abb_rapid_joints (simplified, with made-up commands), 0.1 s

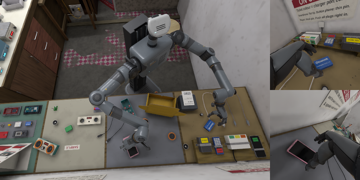R joints 15 98 -31 117 63 -97 135, 444 -534 84, 2 -1 -100, -24 -97 0, 93, tips 17 -8 124, 29 101 125, 6 102 125, -13 40 67. L joints 56 44 -46 73 -123 48 -129, 720 79 80, 11 -42 -90, -99 -14 -6, 71, tips 17 -3 124, 28 -90 125, 6 -91 124, -13 -40 67. Torso joints 615. Base. Camera 461 -463 1097, -30 21 -93, 64 77 -3
T_ROB_R: MoveAbsJ [15.0,98.0,-30.7,116.8,62.6,-97.3,135.1], v10, fine, tool0;
T_ROB_R: g_MoveTo 92.7;
T_ROB_R: Set_thumb [16.9,-7.6,123.5];
T_ROB_R: Set_index [28.6,101.4,124.8];
T_ROB_R: Set_middle [5.6,101.7,124.5];
T_ROB_R: Set_ring [-13.1,40.1,67.1];
T_ROB_L: MoveAbsJ [55.7,44.4,-45.7,73.0,-123.5,48.5,-128.9], v10, fine, tool0;
T_ROB_L: g_MoveTo 70.9;
T_ROB_L: Set_thumb [17.2,-3.2,123.6];
T_ROB_L: Set_index [27.5,-90.4,124.8];
T_ROB_L: Set_middle [5.6,-90.9,124.5];
T_ROB_L: Set_ring [-13.1,-40.1,66.7];
Set_torso [614.7];
Set_base [0.0,0.0,0.0];

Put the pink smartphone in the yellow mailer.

T_ROB_R: MoveAbsJ [15.2,97.1,-31.2,116.2,61.8,-97.2,134.9], v40, fine, tool0;
T_ROB_R: g_MoveTo 92.5;
T_ROB_R: Set_thumb [16.9,-7.9,123.7];
T_ROB_R: Set_index [28.6,100.9,124.5];
T_ROB_R: Set_middle [5.6,102.0,124.6];
T_ROB_R: Set_ring [-13.0,40.1,66.8];
T_ROB_L: MoveAbsJ [55.0,43.0,-44.5,72.1,-124.6,48.6,-129.7], v60, fine, tool0;
T_ROB_L: g_MoveTo 71.2;
T_ROB_L: Set_thumb [17.2,-2.9,123.6];
T_ROB_L: Set_index [27.5,-90.6,124.8];
T_ROB_L: Set_middle [5.6,-91.2,124.6];
T_ROB_L: Set_ring [-13.1,-39.9,67.2];
